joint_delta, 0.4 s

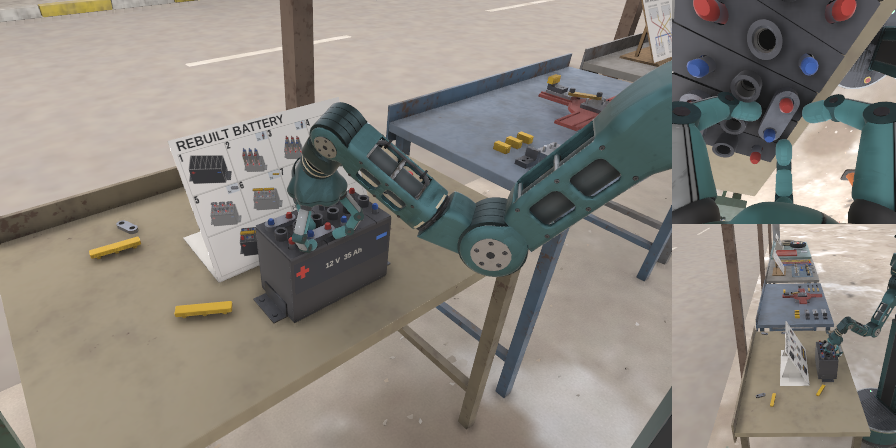R joints -5 26 98 -22 -91 -153, 548 0 156, -4 -2 -100, -87 49 2, 46, tips 0 -34 136, 25 15 136, -27 16 136. Torso joints 768. Base. Camera 218 593 664, 37 -73 -57, -89 -45 1

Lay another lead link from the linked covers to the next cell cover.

R536560523514433449498t500502500i500500501m500500501 B500500500
